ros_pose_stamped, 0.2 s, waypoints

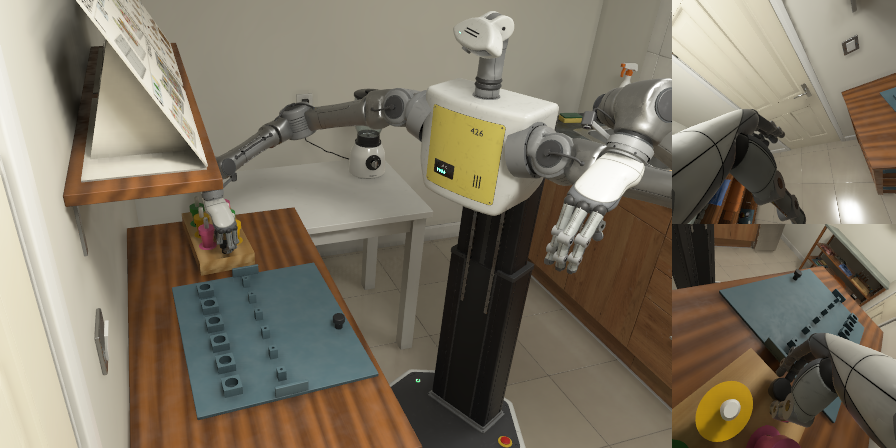R 503 -555 950, -3 -24 -97, 14 96 -25, 37, tips 14 24 134, 26 77 136, 7 77 135, -11 45 65. L 510 482 1426, 0 0 -100, -100 0 0, 104, tips 9 10 133, 25 -112 135, 7 -113 135, -11 -113 131. Base. Camera 1328 794 1901, -60 -63 -49, -73 68 2
right_pose: {position: {x: 0.5030, y: -0.5548, z: 0.9496}, orientation: {x: -0.073, y: -0.990, z: 0.124, w: 0.005}}
right_gripper: {position: 0.0366}
right_thumb: {thumb_x: 0.0142, thumb_y: 0.0242, thumb_z: 0.1341}
right_index: {index_x: 0.0262, index_y: 0.0769, index_z: 0.1357}
right_middle: {middle_x: 0.0069, middle_y: 0.0771, middle_z: 0.1355}
right_ring: {ring_x: -0.0108, ring_y: 0.0454, ring_z: 0.0650}
left_pose: {position: {x: 0.5101, y: 0.4824, z: 1.4263}, orientation: {x: 0.707, y: -0.707, z: -0.001, w: 0.001}}
left_gripper: {position: 0.1037}
left_thumb: {thumb_x: 0.0088, thumb_y: 0.0099, thumb_z: 0.1331}
left_index: {index_x: 0.0249, index_y: -0.1125, index_z: 0.1348}
left_middle: {middle_x: 0.0065, middle_y: -0.1126, middle_z: 0.1353}
left_ring: {ring_x: -0.0114, ring_y: -0.1133, ring_z: 0.1313}
base: {forward: 0.0000, left: 0.0000, turn_left: 0.000}

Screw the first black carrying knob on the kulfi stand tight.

right_pose: {position: {x: 0.5022, y: -0.5550, z: 0.9503}, orientation: {x: 0.166, y: -0.979, z: 0.121, w: -0.019}}
right_gripper: {position: 0.0358}
right_thumb: {thumb_x: 0.0142, thumb_y: 0.0247, thumb_z: 0.1342}
right_index: {index_x: 0.0262, index_y: 0.0761, index_z: 0.1356}
right_middle: {middle_x: 0.0069, middle_y: 0.0772, middle_z: 0.1354}
right_ring: {ring_x: -0.0108, ring_y: 0.0443, ring_z: 0.0699}
left_pose: {position: {x: 0.5100, y: 0.4825, z: 1.4263}, orientation: {x: 0.707, y: -0.707, z: 0.000, w: 0.001}}
base: {forward: -0.0001, left: 0.0000, turn_left: 0.000}
